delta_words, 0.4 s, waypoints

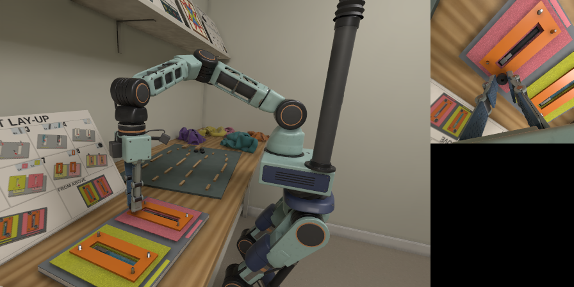R -198 299 518, 0 100 -1, 64 -1 -77, 23. Base. Camera 359, 2 24 97, 100 -6 0

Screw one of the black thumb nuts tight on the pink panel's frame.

R down 3 away 1 close 6 B500500500
